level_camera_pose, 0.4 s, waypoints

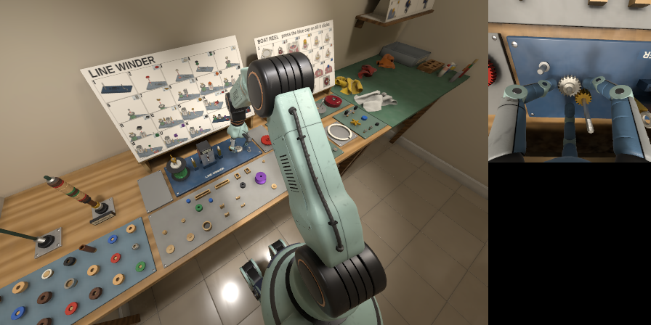R -29 634 576, 0 100 0, -100 0 -8, 47, tips 0 -31 147, 28 16 147, -28 16 146. Base. Camera 669, 0 80 60, 100 0 0
R493658394500600500400500492047t500500500i500500500m500500500 B500500500

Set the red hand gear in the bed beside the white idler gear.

R493655394500600500400500492048
